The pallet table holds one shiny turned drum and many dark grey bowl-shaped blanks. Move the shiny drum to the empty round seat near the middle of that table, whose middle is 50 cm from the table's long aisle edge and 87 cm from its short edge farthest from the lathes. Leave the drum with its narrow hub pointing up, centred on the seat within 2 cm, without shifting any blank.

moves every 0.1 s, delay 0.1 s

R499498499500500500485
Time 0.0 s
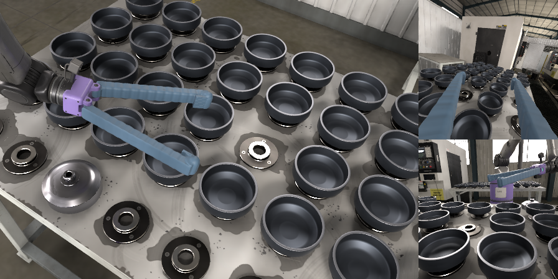C551 R509667391597518484485494401190e408550362

R493500501500499500500
R483503503501497501472
R470505506501494501500
R458507508501492502484
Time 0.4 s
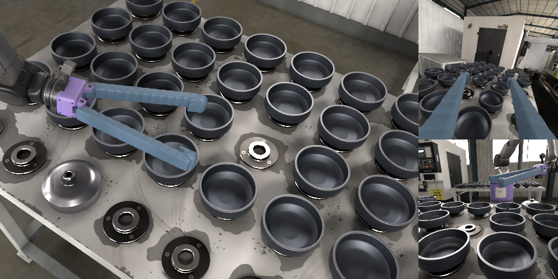C551 R504669392597519488489494401160e405550362

R452509508501491503500
R450510506501491503484
R451510504501492503500
R450510503501492503484
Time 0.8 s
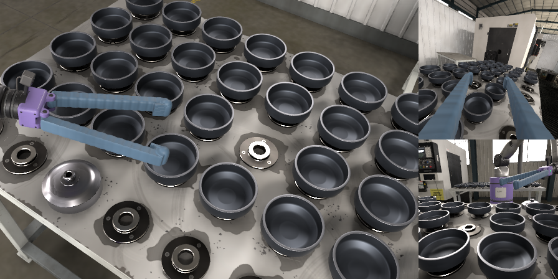C551 R484674395598522502503496400130e390548359

R450510500501491504500
R451510497501491504484
R450511495500491504500
R451512493500492504484
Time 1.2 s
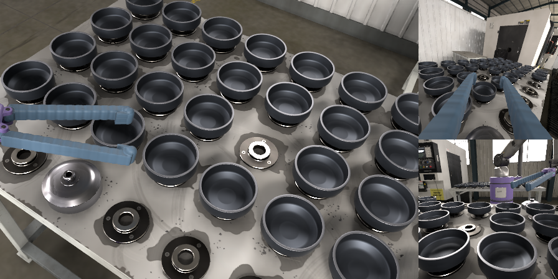C551 R462679395595525517518498402100e372547353

R452512490500492504500
R452512488500491504484
R453514486499491505500
R455515484499492505500
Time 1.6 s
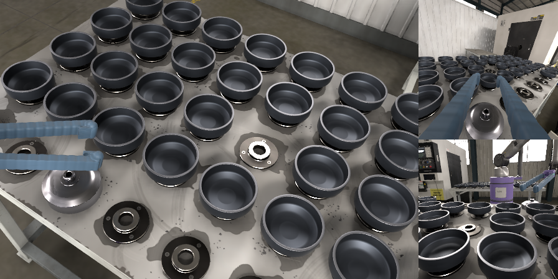C551 R441685390590530531533499406070e355546345

R461516484499492504500
R468516485499493503500
R480516488499495503500
R492515494499498503500
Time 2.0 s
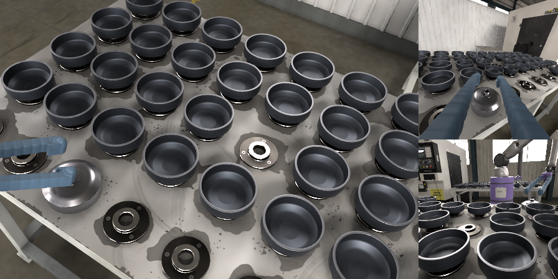C551 R425692383584533542544500410070e340548336

R498511498
R500505499499500501500
hold
hold
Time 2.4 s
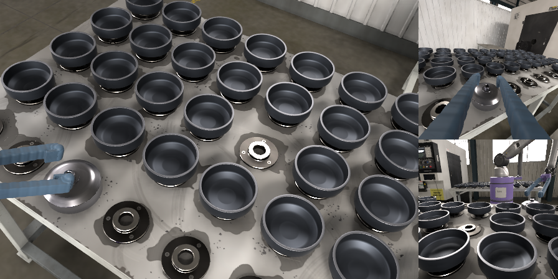C551 R424696382583535543546500411070e336551336

hold
hold
R500498500
R500497500
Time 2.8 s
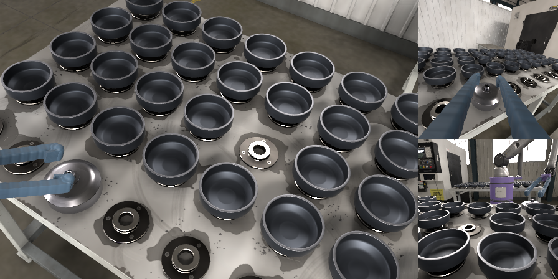C551 R424696382583536543546500411070e337550335

hold
hold
hold
R505507503
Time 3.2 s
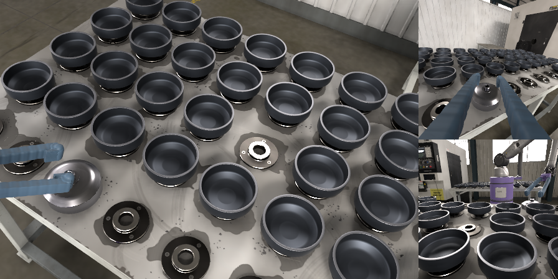C551 R424696382583536543546500411070e337550335

R510515506500500500494
R511517507
R509513505500500500489
R507509502
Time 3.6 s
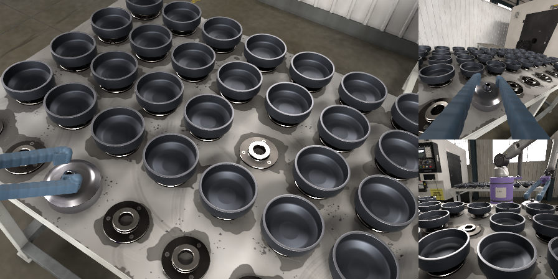C551 R428702385583535542545500411059e338555340

R505507502
R502503501
R500500500
hold
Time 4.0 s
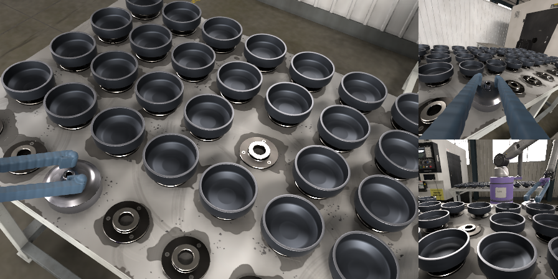C551 R429704386583535543545500411054e339559343

R500499499500500500488
hold
R500498500
hold
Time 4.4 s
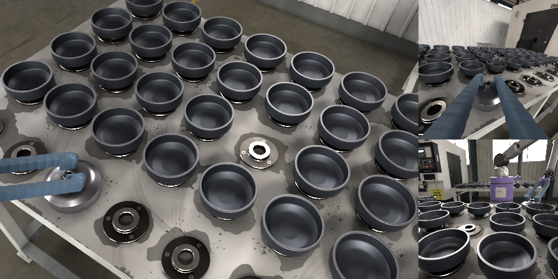C551 R429705386583535543546500411042e339559343

R500499500500500500460
R500499499500500500460
R500499499500500500472
hold
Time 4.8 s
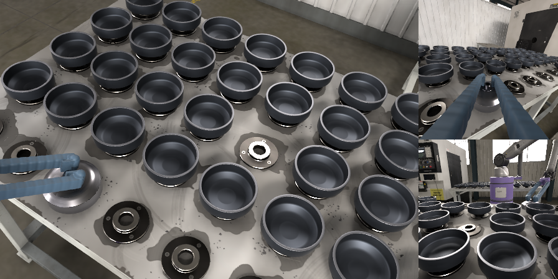C551 R430704386583535543545501411025e339559343

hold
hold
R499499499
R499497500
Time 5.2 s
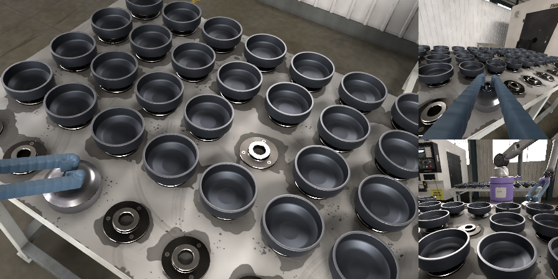C551 R430704386583535543545501411025e339559343

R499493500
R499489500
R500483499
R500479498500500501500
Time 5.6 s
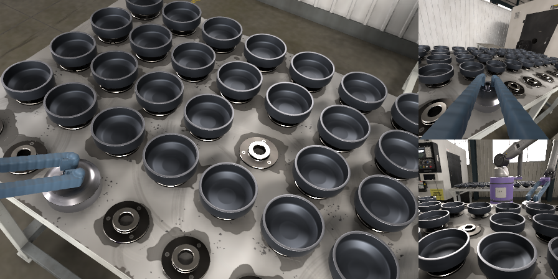C551 R430702386583535543546500411025e339558343

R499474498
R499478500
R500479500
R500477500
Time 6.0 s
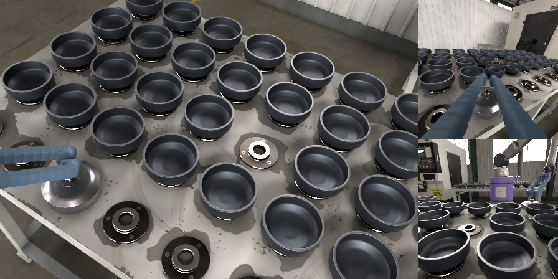C551 R430693386583536543546500411003e343548338

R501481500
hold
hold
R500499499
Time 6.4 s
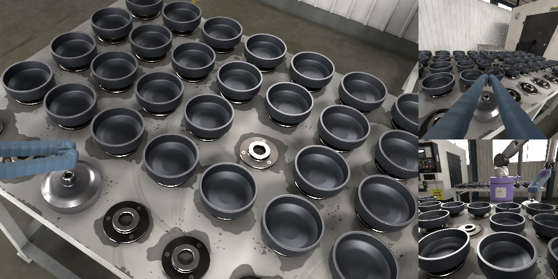C551 R430687386583536543546500411000e346541335

hold
R500502500500500500540
R500509500500500500540
R500517499500500500540
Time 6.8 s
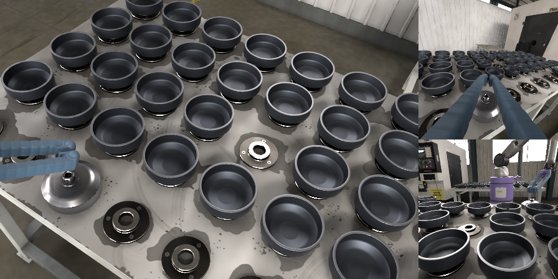C551 R430688386583536543546500411018e345542335

R499525499500500500533
R499528499
R499526499
R499520499500500500490
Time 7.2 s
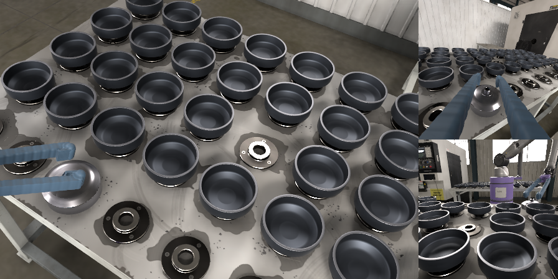C551 R430699386583535542545500411064e341552340

R499514499
R499509500
hold
hold
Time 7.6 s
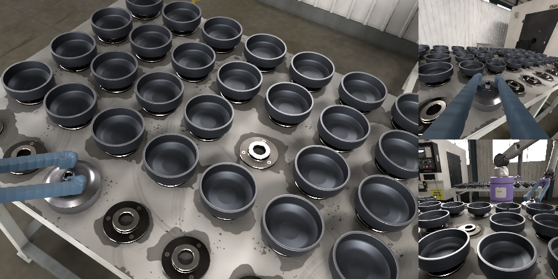C551 R429705385584535542545500411054e338560343

hold
R500500499499499501490
R500500499500499501490
R500500499500500500489
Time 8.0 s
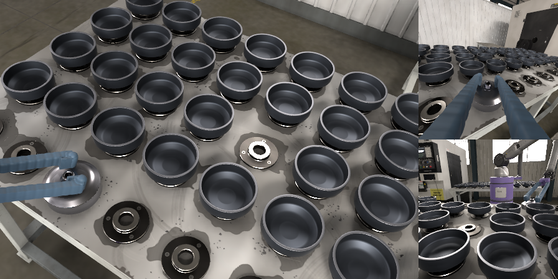C551 R429705386583536543546500411048e339559343

hold
R499501500499501500490
R500501500499500501490
R500502500499500501465
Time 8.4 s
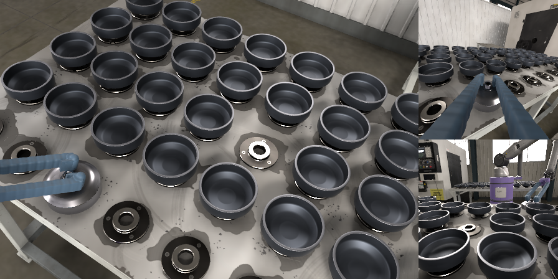C551 R429704385583535543545500411034e339560343

hold
hold
hold
hold
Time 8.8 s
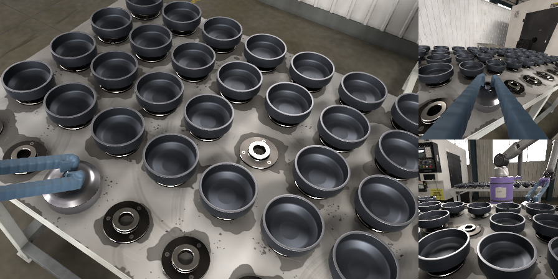C551 R429704385583535543546501411026e339559343

hold
R499501500
R499499500
R499498500
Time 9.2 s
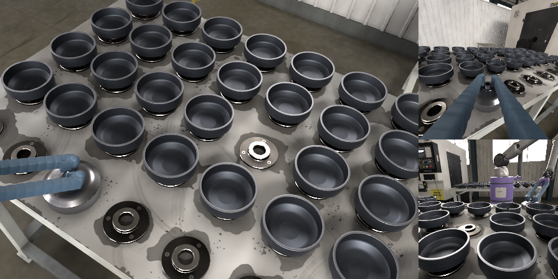C551 R430704385583535543546502411025e339559343

R499496500
R499494500
R499493500
R500491500
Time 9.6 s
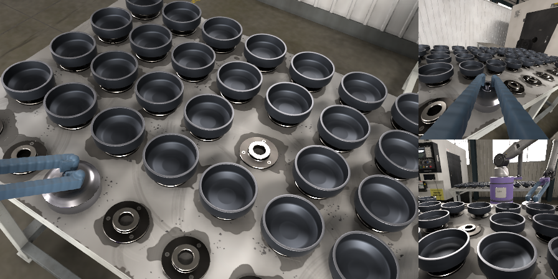C551 R429704386583536542545500411025e339558343

R500490499
R500490499
R499491499
R498489498
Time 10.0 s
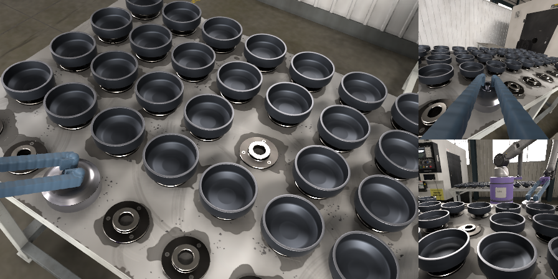C551 R430702386583536543546500411025e340556342

R498490498
R499493499
hold
hold
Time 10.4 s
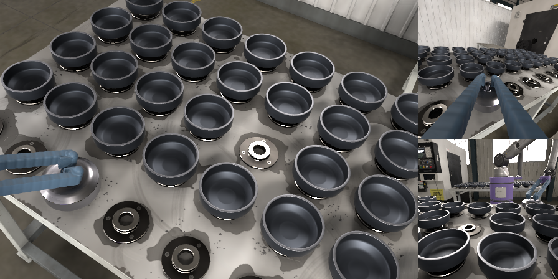C551 R429700386583536543546500411025e340554341

hold
hold
hold
R499494498
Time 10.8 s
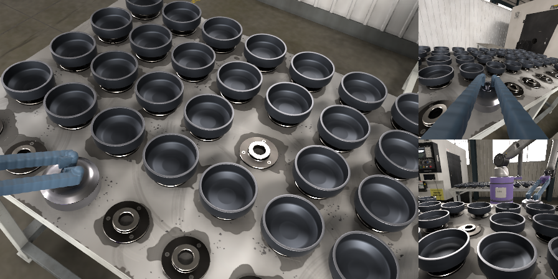C551 R429700386583535543546500411025e340555341

R499493499
R499491499
R499489499
R499486499500500501500
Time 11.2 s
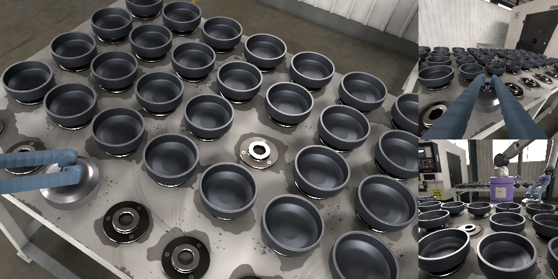C551 R429699386583535542545500411025e341553341

R499483499
R500481499
R500479499
R499477499
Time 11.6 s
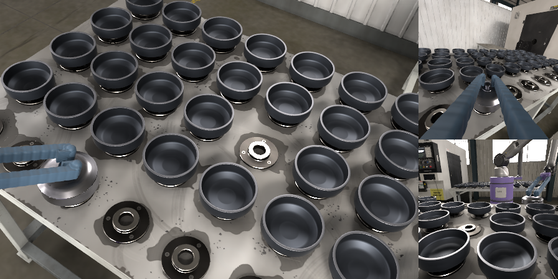C551 R429693386583536543546500411025e343548338

R499475498
R499476499
R499478499
R499481499
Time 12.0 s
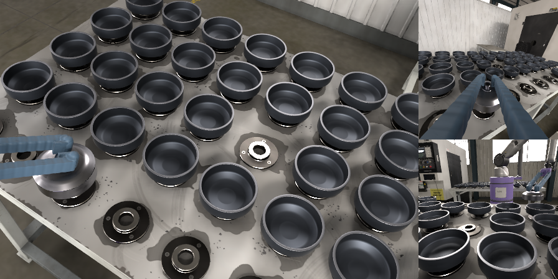C551 R429684386583536542545500411025e346539333

R499483499
R499485499
R499488499
R499490499
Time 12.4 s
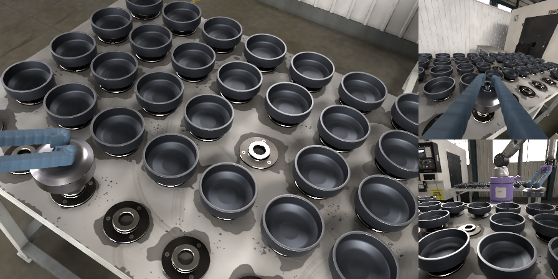C551 R429679386583536542545500411025e348534330

R499492499
hold
hold
hold
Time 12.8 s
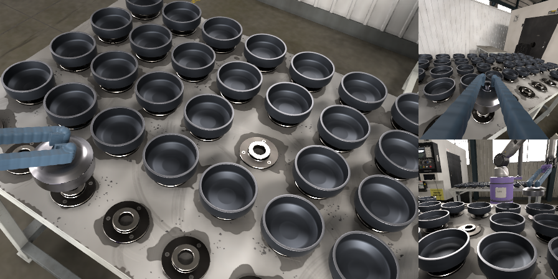C551 R429678386583536542545500411025e349533329

R501496499
R503496500
R507496501
R509496501
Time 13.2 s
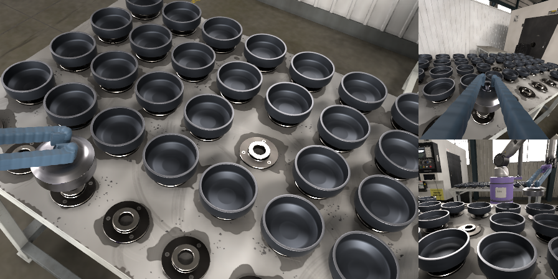C551 R431678386583536543546500411025e349533330

R513496502
R516496503
R520496504499499501500
R523495505
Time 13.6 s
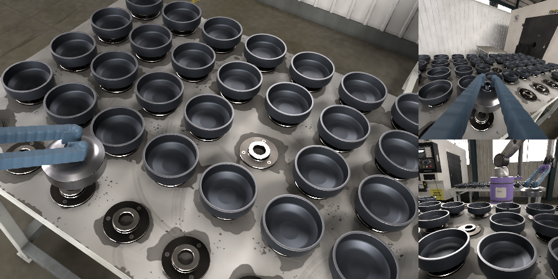C551 R437678388583536543546500411025e354533332

R526495506
R529496507
R532496508500500500500
R536496509500499500500
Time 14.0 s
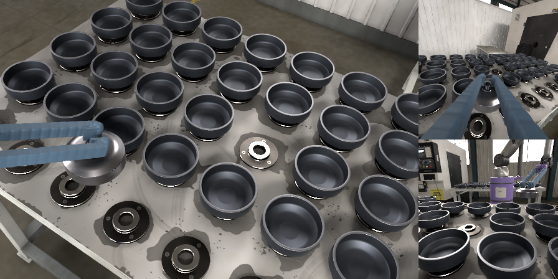C551 R449678392583536543547500412025e364532337

R540496510
R543495510
R546495511499499501500
R547495512
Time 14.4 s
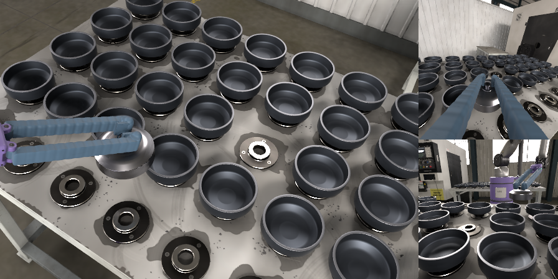C551 R467678397582536545548500412025e379532344

R549495511
R549495512500500500500
R548494513500499500500
R548494512
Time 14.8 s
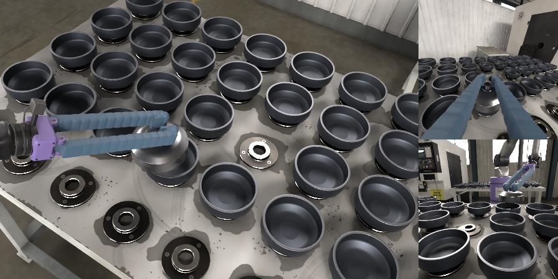C551 R489678403581536546549501413025e401532349

R548494512499499500500
R548494512
R548495513500499501500
R548494513
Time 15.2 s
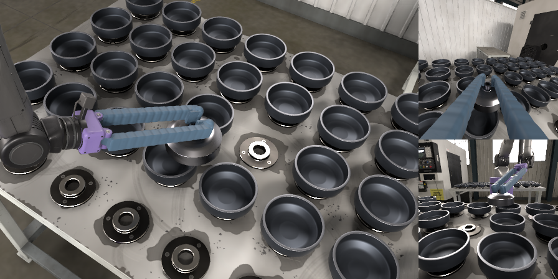C551 R511678409581536547551500414025e421532350

R546493512500499500500
R544493511
R541494511500499500500
R538493510
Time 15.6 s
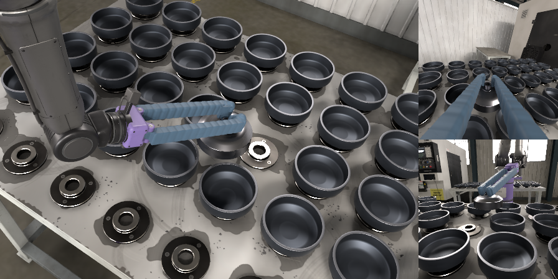C551 R531678415580536548552500414025e440533348

R534492509500499501500
R530493508
R527493507
R524493507500499500500
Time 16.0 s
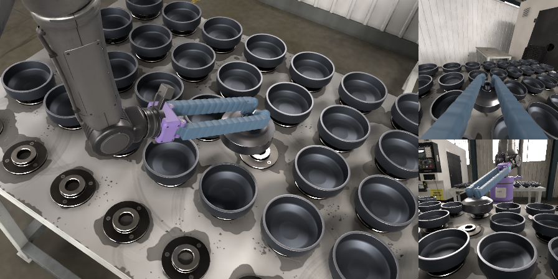C551 R546678419579536549553500415025e452534345

R520494506
R517496505
R513499504
R510501502
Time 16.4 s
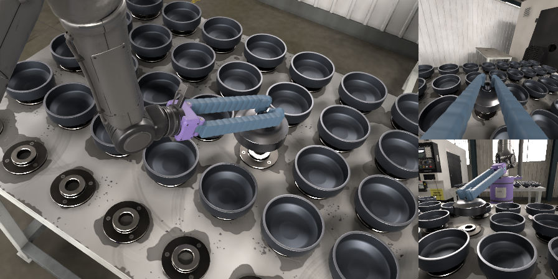C551 R555679422579536550553500415025e459536344

R507503500
R504505500
R501509500
R498511499
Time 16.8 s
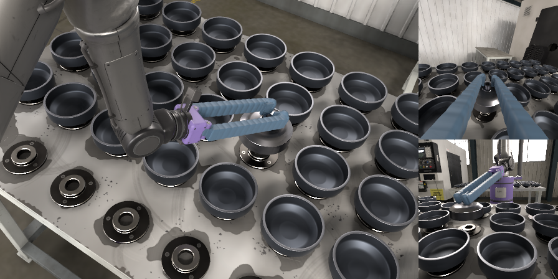C551 R558683423579536550553500415025e462540346

R498514498
R498516498
R499517498
R499517498499500501500
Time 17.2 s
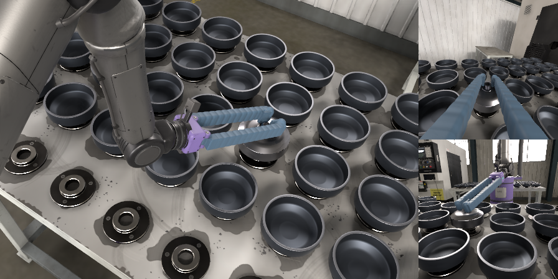C551 R558692423579535550553500415025e464548350

R498514498
R498513498
R498511498
R499508498
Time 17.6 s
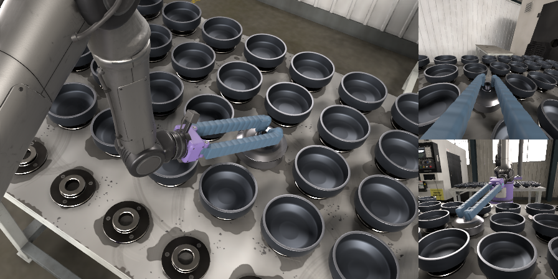C551 R558701423579536550553500415025e466555354

R499504498
R498502498
R498501499
R498502499
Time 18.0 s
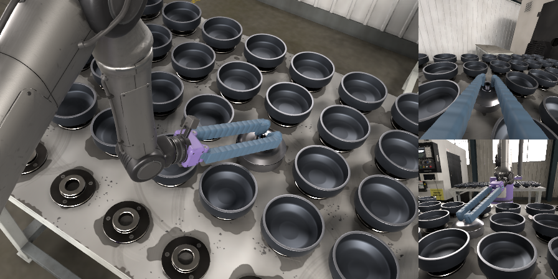C551 R558703423579535550553500415025e467559356

hold
hold
R499496499
hold
hold
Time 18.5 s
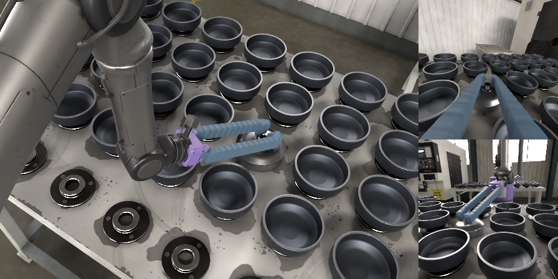C551 R558703423579536550553500415025e467559356

hold
R499495499
hold
hold
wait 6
